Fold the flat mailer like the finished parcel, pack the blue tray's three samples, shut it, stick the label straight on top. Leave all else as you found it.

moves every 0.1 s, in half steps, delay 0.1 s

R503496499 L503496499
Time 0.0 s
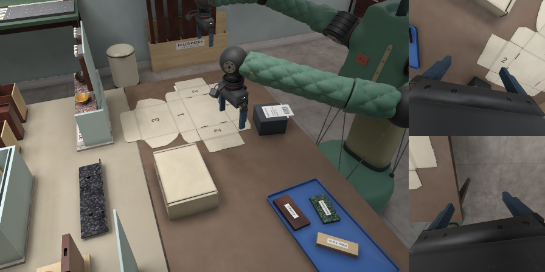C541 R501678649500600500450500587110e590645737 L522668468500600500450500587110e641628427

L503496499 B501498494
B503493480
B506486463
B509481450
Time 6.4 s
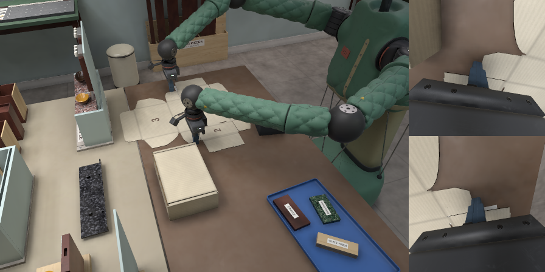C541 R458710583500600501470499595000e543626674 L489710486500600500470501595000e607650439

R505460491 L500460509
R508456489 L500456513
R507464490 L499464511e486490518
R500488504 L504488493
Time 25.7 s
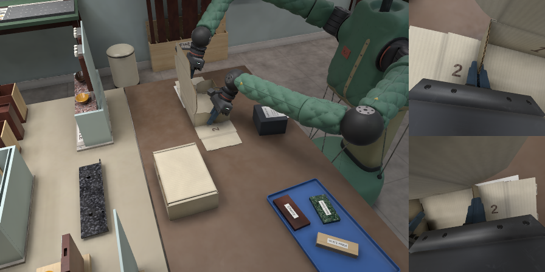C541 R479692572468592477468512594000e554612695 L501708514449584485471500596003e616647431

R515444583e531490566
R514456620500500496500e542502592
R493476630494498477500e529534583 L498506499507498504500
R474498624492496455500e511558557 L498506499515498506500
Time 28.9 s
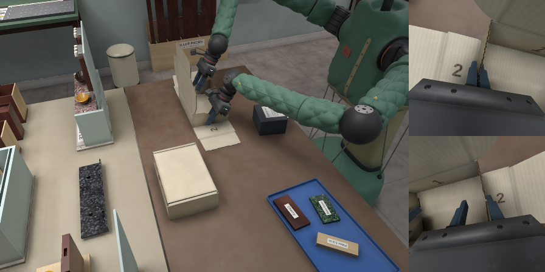C541 R488698568450584482471503596043e553607690 L500709514450585484470500595003e614648432

R495574522510504494500
R497502501498500499503e496506498 L497502501500500500500
hold
hold
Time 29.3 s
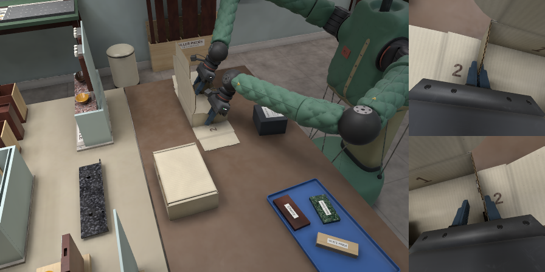C541 R486699568447584485472500596039e553606688 L499709514450585484470500595003e615647432

hold
hold
R502492505501500498515 L502504501
R500482509500500496500 L502508501
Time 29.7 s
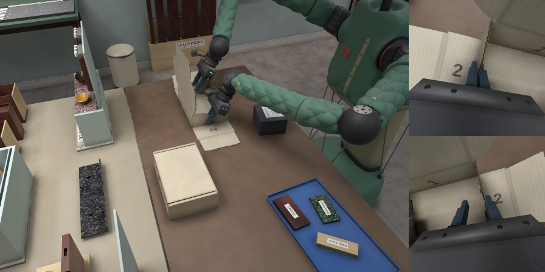C541 R487698569448584485472500596054e554606689 L499709514450585484470500595003e615647432

R502452513499498479500
R505424516501496460500
R495416531501494451500
R486432544500492453500
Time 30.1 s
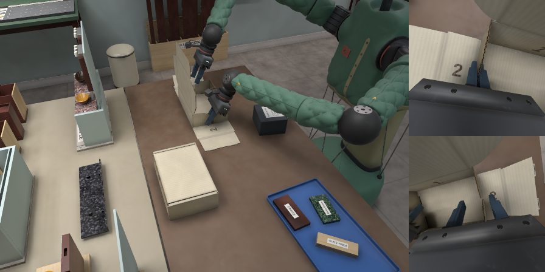C541 R487685573470594484470507595054e556604694 L500709514450585484470500595003e615647432

R487460534501496469500e493518501
R496484512499498488500e493508487
hold
hold
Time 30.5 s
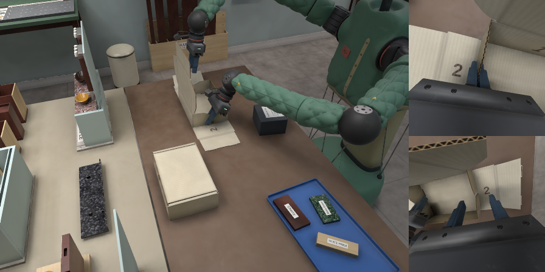C541 R485680577484597483469511594054e556606695 L500709514450585484470500595003e615647432

hold
hold
R482506543490500493460 L500510500
R464512583477498483460e505568573 L500514500
R455516603468496479460e508586583 L499516502
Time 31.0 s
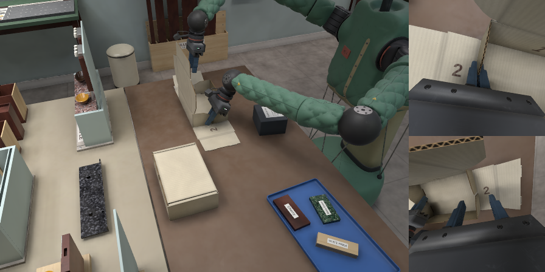C541 R482681583488597478470517594043e558612704 L500709514450585485470500595003e614647432

R458520598465496477467e510590575 L499520502
R464534594463496476500e509596565
R470548584463496476500e505596550
R479566561463496476500e499596531
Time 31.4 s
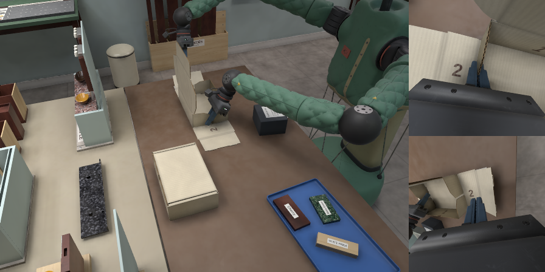C541 R474687604505588453472546584000e561630720 L500709514450585485470500595003e615648432

R490580533465496477500 L501520498
R507582483474496482500
R520574440483498489500
R522540432e473528461
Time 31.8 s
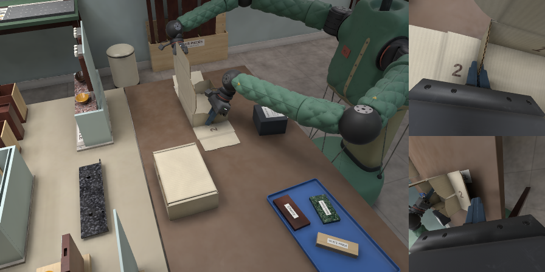C541 R472704606519574435479568570000e559647721 L500709514450585485470500595003e615648432

R515504454e482502470
R512478468
R510468476
R507460479508500502500
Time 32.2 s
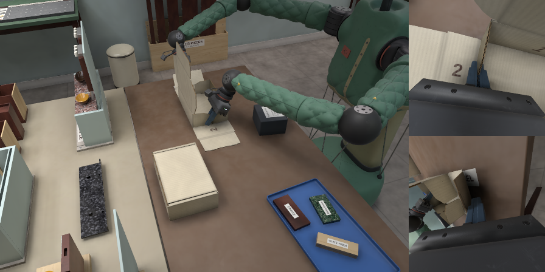C541 R476706597520572434479569569000e557645718 L500709514450585485470500595003e615648432

R508456477516500504500
R510450472521500507500e485448460
R510450472523500508500e483446455
R508466480515500506500e486468466
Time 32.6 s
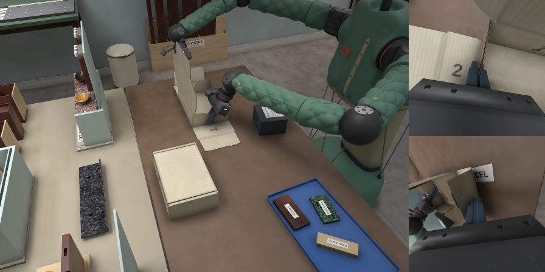C541 R477697592517580443477559577000e556635712 L500709514449585486471498596003e615648431

R504486493e491490479
Re491506486
hold
hold
